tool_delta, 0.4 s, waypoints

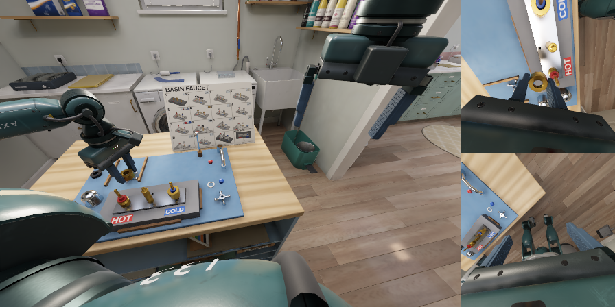R 180 135 232, 0 100 0, 94 0 -33, 110. L -310 346 306, -1 100 -1, -31 -1 -95, 35. Base. Camera 492, 0 66 76, 100 0 0

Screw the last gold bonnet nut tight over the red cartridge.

R500500500 L495540489500501431490 B500500500
